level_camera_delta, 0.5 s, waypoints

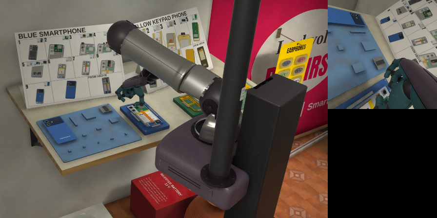R -62 988 1604, -1 100 0, -92 -1 39, 27, tips 16 18 107, 16 76 108, 6 43 73, -10 40 65, -21 39 59. Base. Camera 1042, 4 53 85, 100 -7 0

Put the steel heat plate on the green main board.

R428499522500427501502t500499500i500501499m500500501r500500501l500500501
